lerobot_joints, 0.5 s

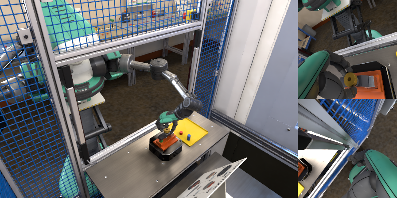R joints 107 58 -32 139 -58 109 -7, 281 -107 378, 18 79 -58, 35 -60 -72, 96, tips 15 -12 123, 21 106 124, 4 106 125, -13 107 122, -28 104 102. L joints 106 35 -99 53 126 -112 -126, 543 253 134, -1 0 -100, 86 51 -1, 31, tips 15 -23 125, 24 -69 125, 6 -69 125, -10 -42 56, -22 -42 51. Torso joints 191. Base. Camera 1100 -258 821, -67 48 -56, 57 82 2
{"right_j1.pos": 106.9, "right_j2.pos": 57.7, "right_j3.pos": -32.1, "right_j4.pos": 139.0, "right_j5.pos": -58.1, "right_j6.pos": 108.6, "right_j7.pos": -7.2, "right_grip.pos": 100, "right_thumb_x.pos": 15.0, "right_thumb_y.pos": -12.0, "right_thumb_z.pos": 123.1, "right_index_x.pos": 21.1, "right_index_y.pos": 105.7, "right_index_z.pos": 124.2, "right_middle_x.pos": 4.0, "right_middle_y.pos": 106.2, "right_middle_z.pos": 125.3, "right_ring_x.pos": -12.5, "right_ring_y.pos": 106.7, "right_ring_z.pos": 121.6, "right_little_x.pos": -28.1, "right_little_y.pos": 104.4, "right_little_z.pos": 102.2, "left_j1.pos": 106.2, "left_j2.pos": 35.1, "left_j3.pos": -99.0, "left_j4.pos": 53.2, "left_j5.pos": 126.3, "left_j6.pos": -111.8, "left_j7.pos": -126.4, "left_grip.pos": 32, "left_thumb_x.pos": 15.1, "left_thumb_y.pos": -23.4, "left_thumb_z.pos": 124.5, "left_index_x.pos": 24.2, "left_index_y.pos": -69.5, "left_index_z.pos": 125.3, "left_middle_x.pos": 6.1, "left_middle_y.pos": -68.7, "left_middle_z.pos": 125.3, "left_ring_x.pos": -10.2, "left_ring_y.pos": -41.9, "left_ring_z.pos": 55.7, "left_little_x.pos": -22.2, "left_little_y.pos": -42.2, "left_little_z.pos": 50.7, "t1.pos": 191.2, "forward.pos": 0.0, "left.pos": 0.0, "turn_left.pos": 0.0}

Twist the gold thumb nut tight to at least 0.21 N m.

{"right_j1.pos": 106.9, "right_j2.pos": 57.8, "right_j3.pos": -32.1, "right_j4.pos": 139.0, "right_j5.pos": -58.0, "right_j6.pos": 108.6, "right_j7.pos": -7.2, "right_grip.pos": 100, "right_thumb_x.pos": 14.9, "right_thumb_y.pos": -11.9, "right_thumb_z.pos": 123.1, "right_index_x.pos": 21.1, "right_index_y.pos": 105.6, "right_index_z.pos": 124.2, "right_middle_x.pos": 3.9, "right_middle_y.pos": 106.2, "right_middle_z.pos": 125.3, "right_ring_x.pos": -12.6, "right_ring_y.pos": 106.7, "right_ring_z.pos": 121.6, "right_little_x.pos": -28.2, "right_little_y.pos": 104.3, "right_little_z.pos": 102.2, "left_j1.pos": 108.2, "left_j2.pos": 51.6, "left_j3.pos": -99.6, "left_j4.pos": 71.6, "left_j5.pos": 132.7, "left_j6.pos": -86.1, "left_j7.pos": -88.2, "left_grip.pos": 39, "left_thumb_x.pos": 15.2, "left_thumb_y.pos": -20.2, "left_thumb_z.pos": 124.5, "left_index_x.pos": 24.1, "left_index_y.pos": -72.8, "left_index_z.pos": 125.2, "left_middle_x.pos": 6.1, "left_middle_y.pos": -72.7, "left_middle_z.pos": 125.0, "left_ring_x.pos": -10.1, "left_ring_y.pos": -40.6, "left_ring_z.pos": 65.4, "left_little_x.pos": -21.1, "left_little_y.pos": -39.8, "left_little_z.pos": 56.0, "t1.pos": 191.3, "forward.pos": 0.0, "left.pos": 0.1, "turn_left.pos": 0.0}
